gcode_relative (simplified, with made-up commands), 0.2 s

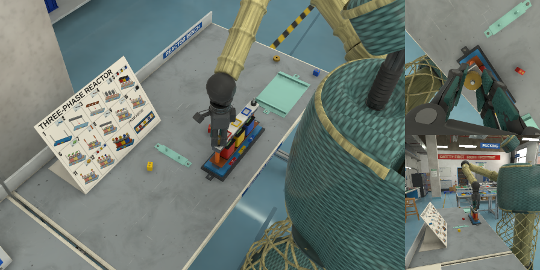R 448 61 182, 0 0 -100, 70 -71 0, 26. Base. Camera -100 744 1253, 43 -47 -77, -74 -68 0

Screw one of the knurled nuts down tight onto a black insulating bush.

G91 G1 X0.0 Y0.0 Z0.0 A0.0 B0.0 C-22.2 S16.4
